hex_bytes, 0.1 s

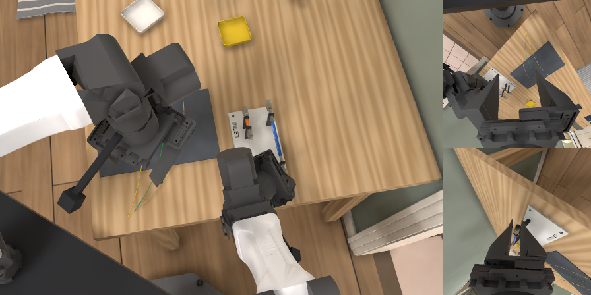R 126 850 219, 44 67 60, -77 62 -14, 17. L -139 659 195, 3 100 3, -88 1 48, 75. Camera 912, -1 94 33, 100 1 0

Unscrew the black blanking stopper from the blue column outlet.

80E819804620810907C55800800800800800800000
